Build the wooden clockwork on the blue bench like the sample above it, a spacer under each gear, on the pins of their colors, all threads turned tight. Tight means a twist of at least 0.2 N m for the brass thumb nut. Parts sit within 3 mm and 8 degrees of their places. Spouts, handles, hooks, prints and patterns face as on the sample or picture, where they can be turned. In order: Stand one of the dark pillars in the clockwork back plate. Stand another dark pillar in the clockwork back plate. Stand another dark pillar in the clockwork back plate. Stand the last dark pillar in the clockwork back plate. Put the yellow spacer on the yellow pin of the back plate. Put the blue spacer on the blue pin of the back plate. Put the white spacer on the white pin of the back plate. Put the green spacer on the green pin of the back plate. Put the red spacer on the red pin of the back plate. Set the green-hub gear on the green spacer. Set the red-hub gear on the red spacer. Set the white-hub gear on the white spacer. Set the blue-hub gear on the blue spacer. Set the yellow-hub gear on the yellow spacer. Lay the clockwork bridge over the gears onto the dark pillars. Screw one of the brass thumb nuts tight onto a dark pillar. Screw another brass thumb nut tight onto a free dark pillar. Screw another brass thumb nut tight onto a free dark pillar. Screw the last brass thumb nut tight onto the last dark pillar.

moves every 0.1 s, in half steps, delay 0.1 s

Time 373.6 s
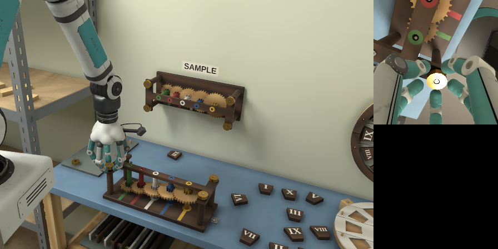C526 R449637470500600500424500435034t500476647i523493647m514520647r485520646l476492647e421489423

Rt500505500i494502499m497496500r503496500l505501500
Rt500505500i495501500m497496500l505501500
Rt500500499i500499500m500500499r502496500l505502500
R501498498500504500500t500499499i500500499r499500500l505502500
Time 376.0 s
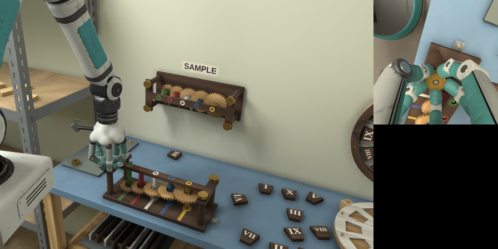C526 R449638470500600500591500542022t500481646i517494646m510516646r489516646l483494646e422489423

R502498501500604500500
R503498500500604500500
R503498500500604500500
R501498498500604500500
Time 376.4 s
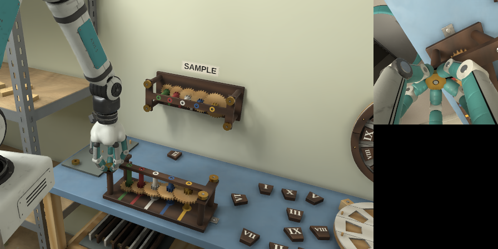C526 R449638470500600500594500465022t500481646i517494646m510516646r489516646l482495646e421489423

R501498498500604500500i476510484m487477484r512479486l523508486
R501498498500604500500
R501498498500606500500
R501498498500604500500t500516491i481508488m489481488r509483489l519506489
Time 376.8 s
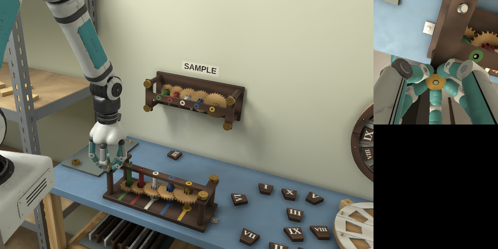C526 R449638470500600500540500408022t500481646i517494646m510516646r489516646l482495647e422489423

R501498498500604500500t500506497i492503496m496492496r504493496l507503496
R501498498500600500500t500499500i500499500m500499500r501500500l499500500
R501500498500564500500m501500500r500501500
R498500499500522500500t500499500i501500500
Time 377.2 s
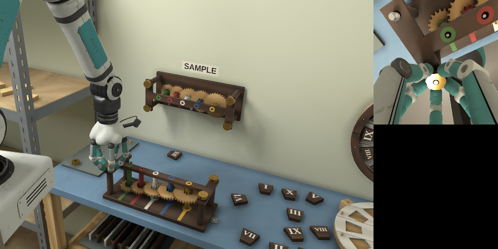C526 R449638470500600500467500406026t500480647i518493647m511517647r488518647l481494647e422489423

Rm500500499r499500499l500500499
R501500498500500500500t500498499i502500499m501502499r498501499l498499499
Rt500494499i507499499m503505499r495504499l493497499
Rt500494500m504505500r495505500l494497500
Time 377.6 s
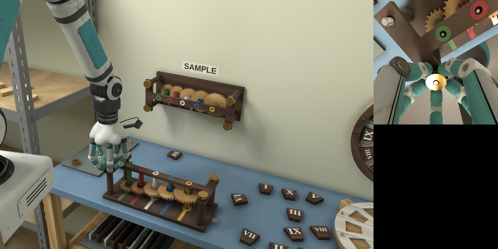C526 R449638470500600500463500407029t500478646i520493646m513519646r487519646l479494646e422489423

R498498499500494500500m503503501r497503501
R500498497500460500500i502499501r500500501l499499501
R500496497500420500500
R500496497500402500500m500499500
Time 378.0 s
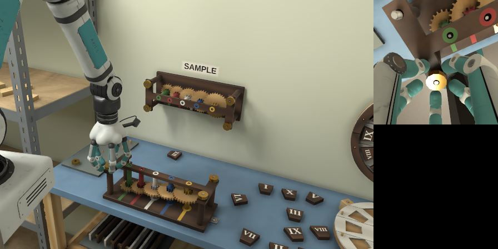C526 R449638470500600500484500401039t500473646i526492646m516522647r484522647l474491647e422489423

R501496498500398500500
R501496498500398500500
R501498498502398501500
R500498497502398501500
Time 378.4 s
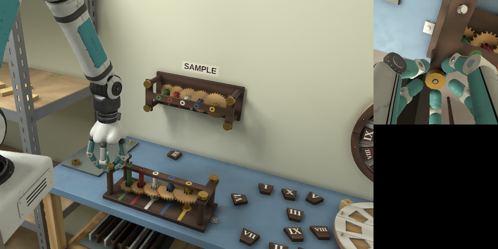C526 R449637470500600500558500418038t500473646i526491647m516522647r484521647l475491647e421489423

R500498497501398498500
R500498497501398498500
R500498497500398500500
R501500498499398502500
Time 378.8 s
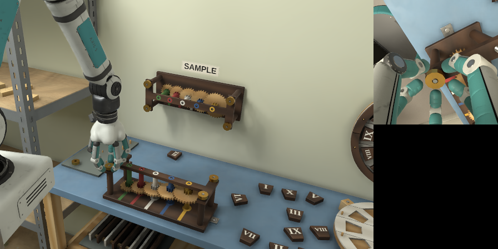C526 R449637470500600500599500483038t500473646i526491647m516522647r484521647l475491647e421489422

R501500498500396500500
R501498498500396500500
R500498497500398500500
R500498497500398500500
